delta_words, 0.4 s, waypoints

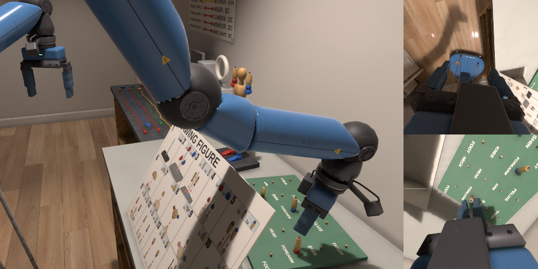R 235 452 540, -22 97 13, 55 1 83, 14. L -413 264 845, 0 100 0, 100 0 -1, 94. Base. Camera 1325, 1 41 91, 100 -3 0

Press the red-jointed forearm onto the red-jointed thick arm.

R down 7 tipaway 0 L left 1 B500500500
